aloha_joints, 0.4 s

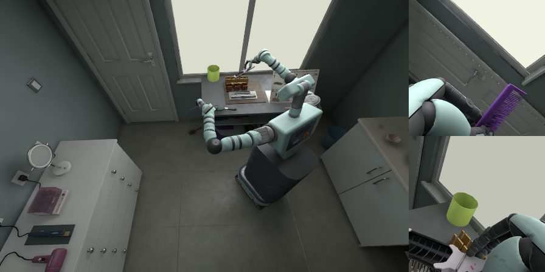R joints 86 43 -31 72 86 -100 81, 692 -158 1085, 6 33 -94, 99 -15 1, 23, tips 12 21 104, 17 53 105, 4 58 105. L joints 39 97 -25 113 59 -44 69, 583 392 1042, 49 0 -87, -87 0 -49, 0, tips 13 -31 104, 18 -41 105, 3 -42 105. Torso joints 195. Base. Camera -265 820 1996, 50 -27 -82, -52 -85 -4
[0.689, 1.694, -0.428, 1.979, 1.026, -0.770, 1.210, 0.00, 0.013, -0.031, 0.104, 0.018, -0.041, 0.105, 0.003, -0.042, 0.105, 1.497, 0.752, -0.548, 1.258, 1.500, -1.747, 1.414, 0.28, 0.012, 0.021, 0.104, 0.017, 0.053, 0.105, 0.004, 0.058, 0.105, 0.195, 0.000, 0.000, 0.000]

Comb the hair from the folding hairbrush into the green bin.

[0.700, 1.682, -0.427, 1.982, 1.024, -0.777, 1.207, 0.00, 0.015, -0.044, 0.099, 0.017, -0.036, 0.104, 0.004, -0.038, 0.103, 1.465, 0.767, -0.542, 1.306, 1.494, -1.734, 1.429, 0.09, 0.013, 0.034, 0.102, 0.018, 0.048, 0.104, 0.004, 0.049, 0.102, 0.195, 0.000, 0.000, 0.000]
